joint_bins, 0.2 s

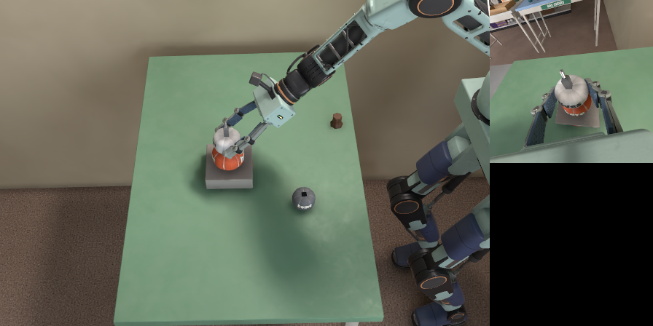R joints -9 43 -24 113 -45 -36 40, 685 -39 927, 77 14 -62, 18 -98 -1, 66. Torso joints 370. Camera 687 868 2030, -3 -60 -80, -100 9 -3

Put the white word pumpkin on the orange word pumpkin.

128 131 128 128 132 126 125 101 128
